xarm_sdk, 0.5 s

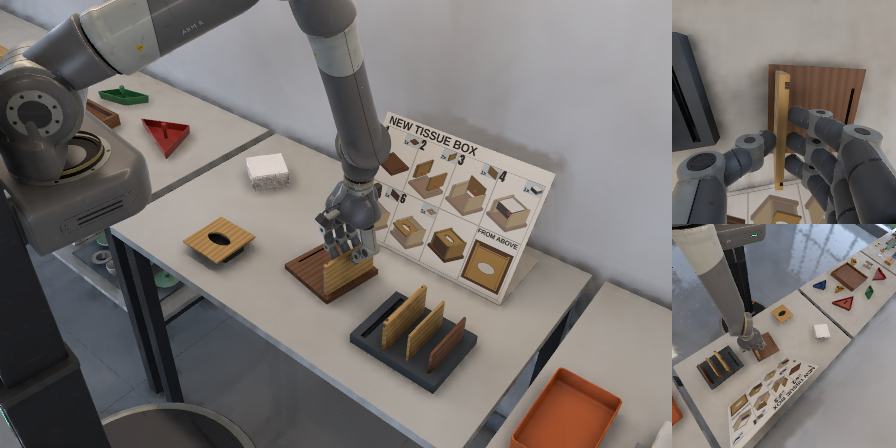R 534 -143 101, 0 11 -99, 4 99 11, 9, tips 0 -20 175, 30 12 178, 0 12 178, -30 12 178. Base. Camera -181 -874 974, 53 58 -62, 74 -68 0
arm.set_servo_cartesian([533.9, -143.4, 101.4, 173.9, -0.1, 177.5])
arm.set_gripper_position(48)
arm.move_thumb(0.0, -20.3, 175.0)
arm.move_index(30.3, 11.6, 178.0)
arm.move_middle(0.0, 11.6, 178.0)
arm.move_ring(-30.3, 11.6, 178.0)
base.move(0.0, 0.0, 0.0)

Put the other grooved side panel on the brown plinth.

arm.set_servo_cartesian([530.4, -169.0, 145.5, 174.7, -0.1, 153.6])
arm.set_gripper_position(189)
arm.move_thumb(0.0, -29.7, 175.9)
arm.move_index(30.3, 27.1, 177.8)
arm.move_middle(0.0, 27.1, 177.8)
arm.move_ring(-30.3, 27.1, 177.8)
